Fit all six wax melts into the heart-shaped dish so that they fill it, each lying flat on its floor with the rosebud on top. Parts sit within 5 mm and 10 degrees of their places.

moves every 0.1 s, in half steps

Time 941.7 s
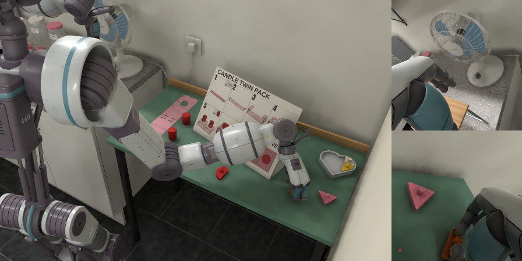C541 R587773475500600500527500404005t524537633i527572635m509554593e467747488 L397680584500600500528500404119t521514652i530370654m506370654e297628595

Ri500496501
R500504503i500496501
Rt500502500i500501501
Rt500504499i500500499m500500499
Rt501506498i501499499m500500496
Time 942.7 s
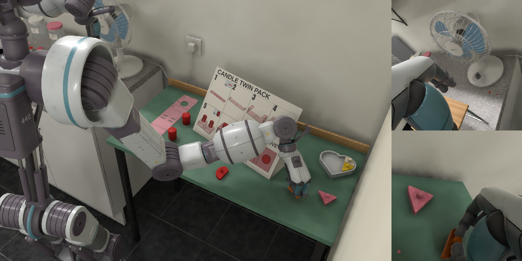C541 R587769475500600500529500404002t524539633i527569635m509554586e468746488 L398680584500600500528500404119t521514652i530370654m506370654e297628595

R505454483500478500500t501505498m500500496
R510456474500472500500
R513466464500468500500t501505499m500500496e503512449
R514478463500464500500m500500497
R511492469500462500500m500501497
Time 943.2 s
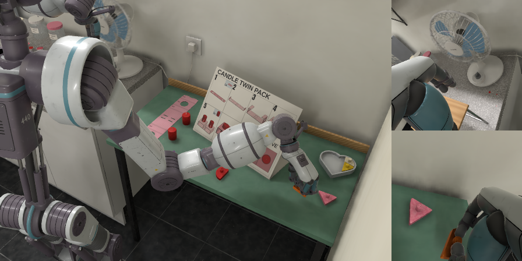C541 R590761468500600499553500416002t524540633i527569635m509554580e468749479 L397680584500600500528500404119t521514652i530370654m506370654e297628595

R509496475502462499500
R503498485502460499500t500505498m500501499
R499498493502460499500
R495500504502460499500
R491500512502460499500
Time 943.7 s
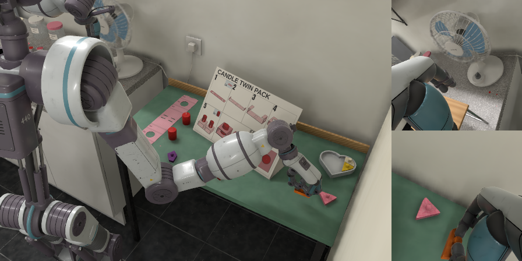C541 R590761466500600500579500439002t524540633i527569635m509556579e464752467 L397680584500600500528500404119t521514652i530370654m506370654e297628595

R486502521500460500500
R481502530501460502500
R478500537503460500500e476508463
R478500537503460500500
R484500528502460499500
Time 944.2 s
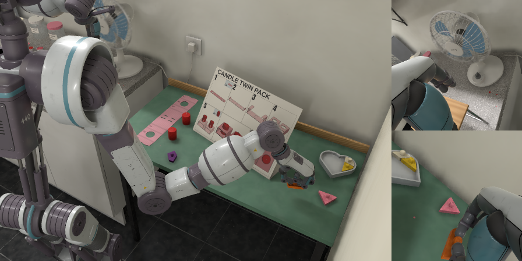C541 R585761473500600500594500466002t524540633i527569635m509556579e458754458 L397680584500600500528500404119t521514652i530370654m506370654e297628595

R497502512502460499500
R526500487503460500500
R553500471501460502500
R564500478501460502500
R560502501503460500500
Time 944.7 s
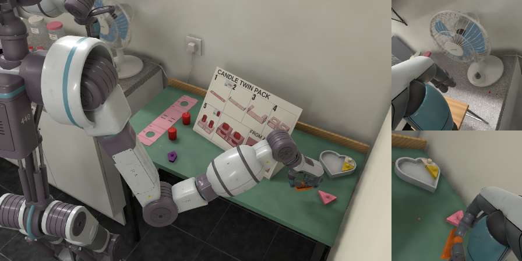C541 R592761471500600499600500500002t524540633i527569635m509556579e465752444 L397680584500600500528500404119t521514652i530370654m506370654e297628595

R551502529503460500500
R547500550502460499500
R548500567502460499500
R554498575503460500500
R562496579503458500500
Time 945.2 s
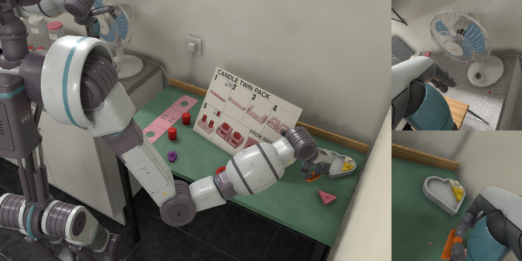C541 R606761486499600499593501538002t524540633i527569635m509556579e479745440 L397680584500600500528500404119t521514652i530370654m506370654e297628595

R569492581503460500500
R575482579503460500500
R582472575504460499500
R589478567503460498500e598430534
R590494562503462498500e595424543
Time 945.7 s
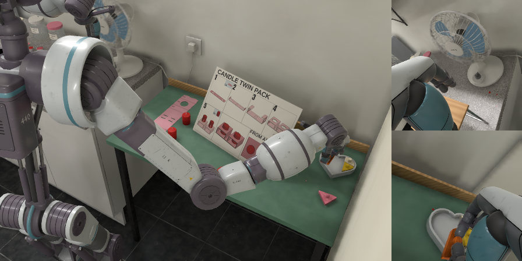C541 R625757503500600499574501567002t524540633i527569635m509556579e503730445 L397680584500600500528500404119t521514652i530370654m506370654e297628595

R584514551502466499500e584424546
R575524540503470500500e573428544
R557536527502480499500e554444536
R538536516502488499500e535462528
R522532508
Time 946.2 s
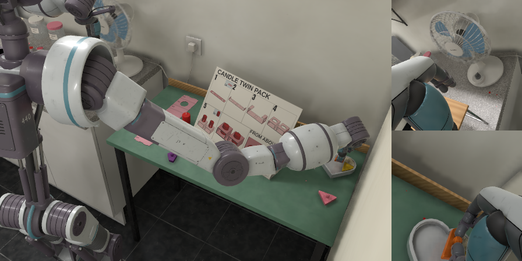C541 R639764511499600499560501580002t524540633i527569635m509556579e520714455 L398680585500600500528500404119t521514652i530370654m506370654e297628595

R510526503502498499500
R500518500
Rt501504499i500497499
R500502500t501502499i500498499m500500502
Rm500499503
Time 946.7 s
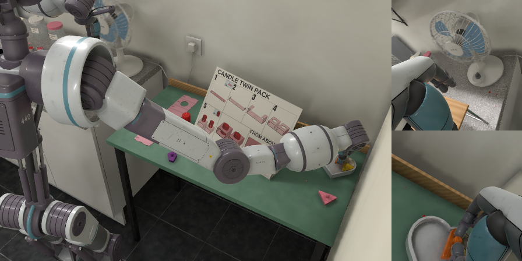C541 R641767511500600500559500580003t524539633i527570635m509555580e520713456 L397680584500600500528500404119t521514652i530370654m506370654e297628595

Rm500499504
Rm500499503
hold
R501502502
R501504502
R501506502
